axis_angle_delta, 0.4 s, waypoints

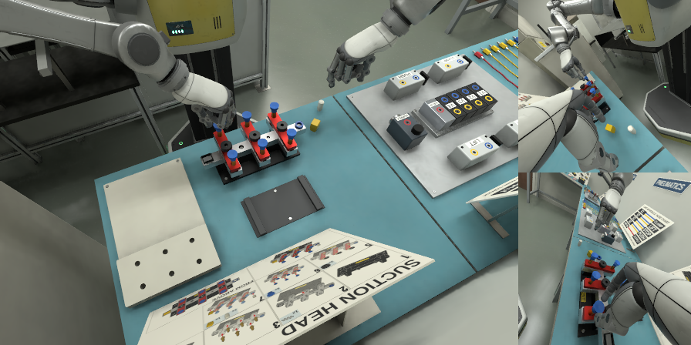R 456 -5 125, -2 -1 -100, 33 94 -2, 13, tips 15 30 134, 17 70 135, 7 49 67, -11 46 60. L 407 336 135, 0 0 -100, -6 100 0, 41, tips 12 -10 134, 16 -88 135, 7 -47 80, -11 -43 71. Base. Camera 911 -21 642, -50 13 -86, 25 97 0

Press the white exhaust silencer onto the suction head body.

right position: 4.0 -2.4 2.5; gripper: 2.7; thumb: -0.2 -0.9 0.0; index: 0.0 1.0 0.0; middle: -0.1 -0.1 1.1; ring: 0.0 -0.2 1.0
left position: 0.7 -2.2 -2.2; rotation: 0.01 -0.01 -1.00 9.1; gripper: 2.4; thumb: 0.1 -1.0 0.0; index: 0.0 1.0 0.0; middle: 0.0 0.0 0.0; ring: 0.0 0.0 0.0
base: 0.0 0.0 0.0
